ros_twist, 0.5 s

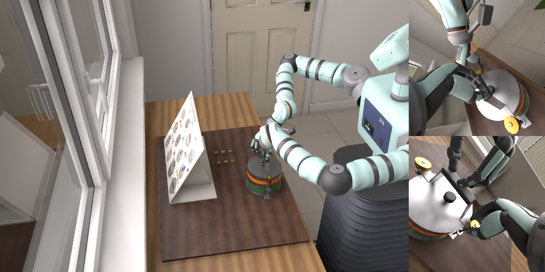R 454 -182 927, 0 0 -100, 100 9 0, 15, tips 13 26 104, 20 51 104, 6 56 105. L 460 -92 978, 0 0 -100, 5 100 0, 14, tips 12 -27 104, 20 -54 105, 5 -53 105. Base. Camera 817 1013 1954, -8 -79 -61, -99 14 -4

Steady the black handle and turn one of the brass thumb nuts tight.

right_twist: {linear: {x: 0.002, y: 0.001, z: 0.000}, angular: {x: -0.01, y: 0.00, z: -0.54}}
right_gripper: {position: 0.000}
right_thumb: {thumb_x: 0.001, thumb_y: 0.005, thumb_z: 0.000}
right_index: {index_x: 0.000, index_y: 0.000, index_z: 0.000}
right_middle: {middle_x: 0.000, middle_y: 0.000, middle_z: 0.000}
left_twist: {linear: {x: 0.000, y: 0.000, z: 0.000}, angular: {x: 0.00, y: 0.00, z: 0.00}}
left_gripper: {position: 0.023}
left_thumb: {thumb_x: 0.002, thumb_y: 0.006, thumb_z: 0.002}
left_index: {index_x: 0.000, index_y: 0.000, index_z: 0.000}
left_middle: {middle_x: 0.000, middle_y: 0.000, middle_z: 0.000}
cmd_vel: {linear: {x: 0.000, y: 0.000}, angular: {z: 0.000}}
